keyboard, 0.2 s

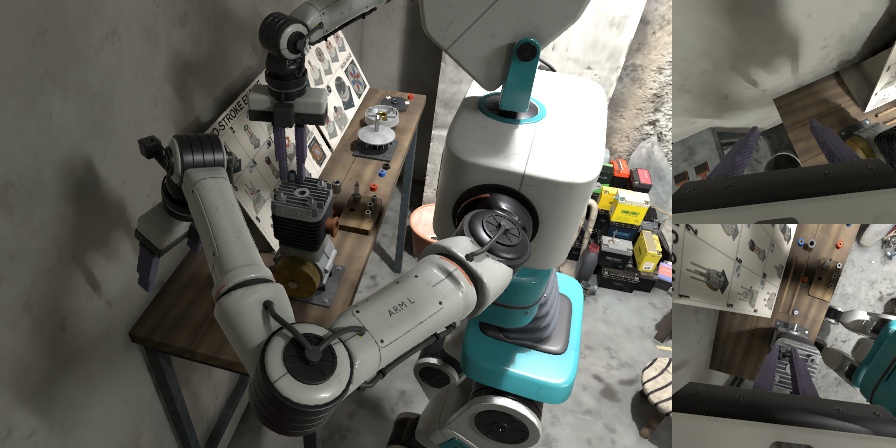R -81 572 818, 0 100 0, 99 0 -13, 21. L -261 594 603, -35 91 23, 54 0 84, 93. Base. Camera 824, 0 65 76, 100 0 0

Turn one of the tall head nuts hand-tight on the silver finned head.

R> s1 q23
